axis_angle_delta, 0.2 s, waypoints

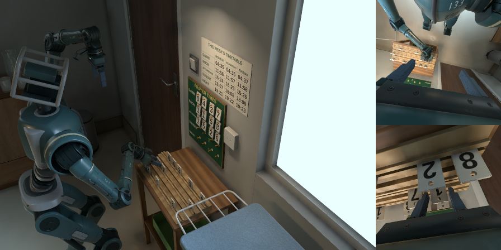R 498 -35 742, 71 -2 -70, 3 100 0, 48. L 285 47 1265, 0 0 -100, 0 100 0, 110. Camera -59 -1370 1930, 41 73 -55, 86 -50 -2

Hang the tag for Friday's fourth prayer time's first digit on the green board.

right position: 0.0 0.0 0.0; gripper: 3.2
